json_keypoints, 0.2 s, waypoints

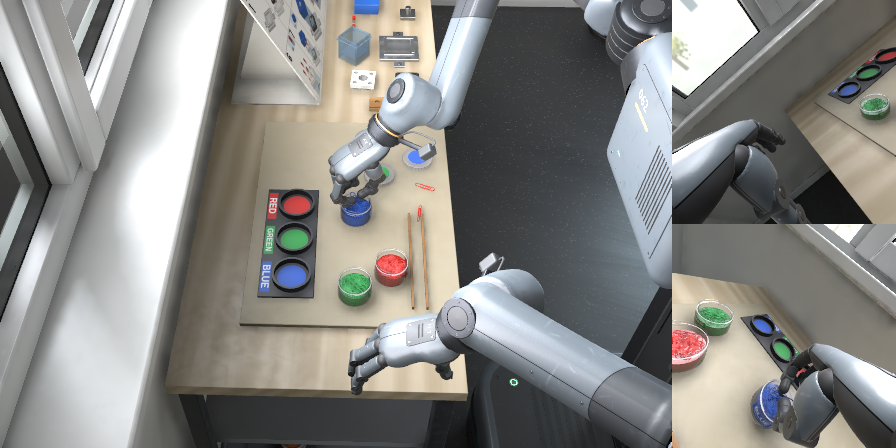R 523 -185 813, -1 0 -100, 95 30 -1, 0, tips 17 33 108, 25 54 109, 6 45 63, -14 43 56. L 471 219 911, 1 0 -100, -100 9 -1, 96, tips 17 13 122, 29 -106 123, 6 -107 125, -18 -107 121. Camera 565 736 1818, -1 -65 -76, -100 1 0
{"right": {"points": [524.3, -185.1, 932.8, 513.9, -187.8, 812.8, 533.0, -181.7, 812.7], "thumb": [17.3, 33.2, 107.7], "index": [24.5, 53.5, 109.2], "middle": [5.6, 44.7, 63.4], "ring": [-13.6, 42.8, 56.3]}, "left": {"points": [469.5, 218.3, 1031.1, 412.8, 223.9, 910.6, 528.4, 213.4, 911.7], "thumb": [16.9, 12.7, 122.0], "index": [29.1, -106.0, 123.5], "middle": [5.6, -106.9, 124.6], "ring": [-18.0, -107.0, 121.0]}}

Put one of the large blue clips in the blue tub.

{"right": {"points": [524.7, -185.5, 933.1, 509.8, -189.6, 813.2, 537.8, -180.7, 813.1], "thumb": [17.3, 25.5, 107.6], "index": [25.6, 64.3, 109.2], "middle": [5.6, 43.7, 68.4], "ring": [-13.6, 41.8, 60.3]}, "left": {"points": [469.1, 218.1, 1030.9, 412.5, 223.7, 910.4, 528.0, 213.2, 911.5]}}
